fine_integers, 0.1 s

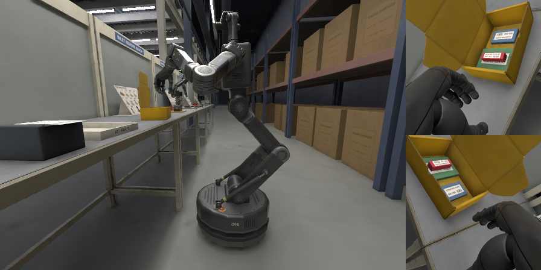R 402 -236 982, 0 0 -100, 82 57 0, 96, tips 15 -10 124, 21 102 126, 4 104 125, -13 104 122, -27 102 103. L 396 200 993, 0 0 -100, -82 57 0, 38, tips 15 -20 124, 21 -73 125, 4 -74 125, -12 -74 121, -28 -77 109. Base. Camera 114 1260 938, 7 -98 -18, -100 -7 -2
40197,-23589,98196,-14522,-27853,39,9600,1518,-974,12381,2104,10154,12561,392,10358,12529,-1282,10417,12196,-2744,10232,10338,39639,20046,99338,-14532,27807,31,3799,1491,-2041,12405,2082,-7310,12489,406,-7371,12516,-1210,-7356,12131,-2796,-7656,10938,0,0,0

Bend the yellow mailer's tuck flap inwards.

40238,-23619,98163,-14523,-27846,35,9555,1504,-976,12386,2105,10332,12542,393,10302,12502,-1277,10362,12186,-2753,10277,10313,39687,20019,99327,-14531,27812,47,3805,1504,-2052,12408,2080,-7313,12487,409,-7331,12516,-1205,-7337,12125,-2790,-7671,10938,411,-3990,651
